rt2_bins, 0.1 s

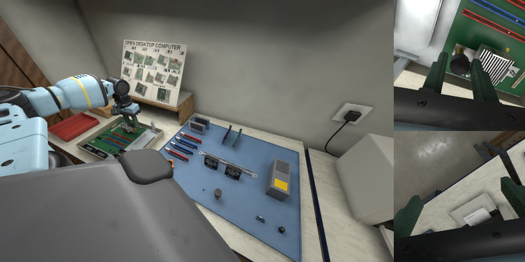R 331 -374 400, 0 0 -100, 0 100 0, 110. L 284 694 75, -1 0 -100, -55 83 1, 33. Base. Head 49 41. Camera 180 63 508, 49 56 -66, 75 -66 0

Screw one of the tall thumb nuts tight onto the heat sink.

0 128 128 128 128 128 128 0 128 128 128 128 128 168 179 128 128 128 128 128
